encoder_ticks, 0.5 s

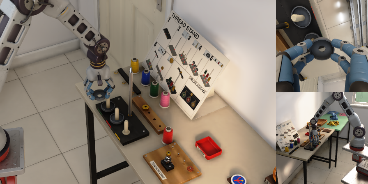R joints 63 29 116 0 34 -152, 498 -437 113, 1 -1 -100, 2 100 -1, 40, tips 19 -28 146, 18 28 146, -18 28 146, -18 -28 146. Torso joints 421. Camera -892 -281 1363, 73 -17 -66, -20 -98 3
2767,2379,3373,2049,2431,317,40,19,-28,146,18,28,146,-18,28,146,-18,-28,146,421

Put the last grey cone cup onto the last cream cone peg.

2939,2402,3330,2053,2457,153,25,19,-13,142,18,5,139,-18,5,139,-18,-4,139,420
